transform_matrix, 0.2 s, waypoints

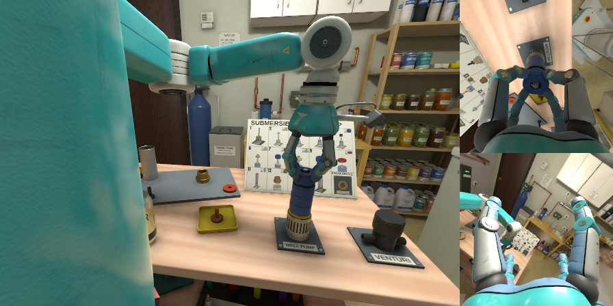R 370 14 598, 31 95 -7, 91 -32 -25, 126, tips 0 -73 123, 72 0 123, 0 72 123, -72 0 123. L 424 300 155, -1 1 -100, -14 -99 -1, 37, tips 0 23 123, 25 0 123, 0 -26 123, -25 0 123. Base. Head 60 19. Camera 124 81 309, 48 82 -33, 86 -51 0
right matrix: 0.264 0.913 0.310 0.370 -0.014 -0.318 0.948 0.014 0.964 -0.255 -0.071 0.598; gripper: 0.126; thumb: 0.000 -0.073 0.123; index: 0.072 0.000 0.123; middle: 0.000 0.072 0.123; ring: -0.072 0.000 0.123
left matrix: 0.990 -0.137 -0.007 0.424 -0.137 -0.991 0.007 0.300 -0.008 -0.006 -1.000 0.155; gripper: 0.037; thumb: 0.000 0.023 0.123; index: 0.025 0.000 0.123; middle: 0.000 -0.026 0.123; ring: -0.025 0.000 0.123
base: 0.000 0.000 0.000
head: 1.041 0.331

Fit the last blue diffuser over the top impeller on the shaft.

right matrix: 0.263 0.914 0.310 0.370 -0.015 -0.318 0.948 0.014 0.965 -0.254 -0.070 0.599
left matrix: 0.990 -0.138 -0.007 0.424 -0.138 -0.990 0.007 0.301 -0.008 -0.006 -1.000 0.151; gripper: 0.023; thumb: 0.000 0.023 0.122; index: 0.023 0.000 0.122; middle: 0.000 -0.025 0.122; ring: -0.024 0.000 0.122
